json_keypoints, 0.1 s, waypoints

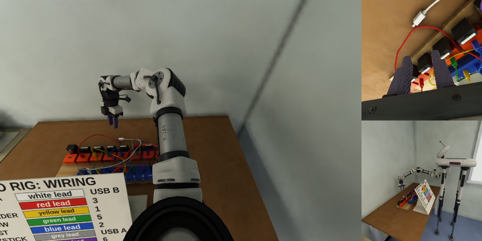R 755 334 939, -24 19 -95, -60 -80 0, 30. Base. Camera 250 -3 1482, 69 -3 -72, -4 -100 0
{"arm": {"points": [783.6, 312.0, 1053.5, 769.7, 354.3, 939.3, 739.7, 314.6, 939.1]}, "base": [0.0, 0.0, 0.000]}

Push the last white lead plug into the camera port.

{"arm": {"points": [784.9, 301.0, 1043.0, 777.7, 346.2, 929.4, 741.3, 312.3, 929.1]}, "base": [-0.1, -0.1, 0.000]}
